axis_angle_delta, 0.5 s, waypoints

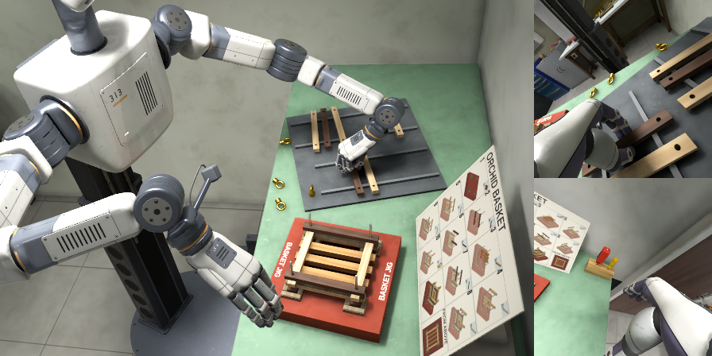R 599 -302 428, 0 0 -100, 100 0 0, 96, tips 15 -12 123, 21 106 124, 4 106 125, -13 107 122, -28 104 102. L 471 407 35, 0 0 -100, 81 59 0, 17, tips 15 -30 125, 24 -61 126, 7 -61 126, -10 -40 66, -21 -39 60. Base. Camera 968 -679 1198, -43 57 -70, 86 49 -12

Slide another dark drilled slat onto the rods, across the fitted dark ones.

right position: 0.0 0.0 0.0
left position: 0.0 0.1 1.1; rotation: -0.58 0.32 0.75 0.7; gripper: 0.0; thumb: 0.3 -2.3 -0.9; index: -0.2 0.9 -0.3; middle: -0.1 1.0 -0.6; ring: 0.0 0.0 -0.4; little: 0.1 0.0 -0.4
base: 0.0 0.0 0.0
